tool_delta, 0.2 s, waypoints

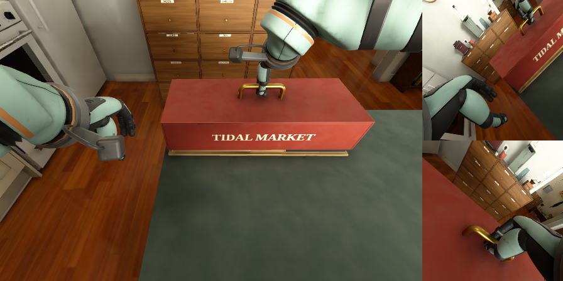R 119 266 392, 0 100 -1, 17 1 98, 0, tips 12 38 102, 18 42 105, 4 37 103. L -146 244 212, 1 100 8, -1 8 -100, 35, tips 13 -15 104, 18 -63 106, 4 -63 106. Base. Head 0 28. Camera 401, 0 75 66, 100 0 0

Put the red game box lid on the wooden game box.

R499499504t505532478i498481490m501484487 L500500500500500500501t500499500i500500500m500500500 B500500500
